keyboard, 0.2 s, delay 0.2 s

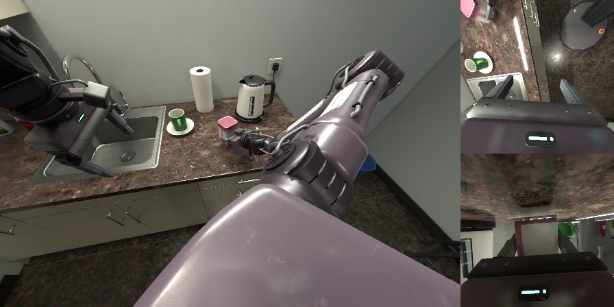R -6 524 558, -58 41 71, -77 1 -64, 73. L -252 257 225, 9 97 20, -9 21 -97, 99. Camera 581, 0 77 64, 100 0 0

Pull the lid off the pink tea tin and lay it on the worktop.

R> a37 f1 s40 i1 q8 j1 x10 L> d19 f27 w32 i3 q12 l7
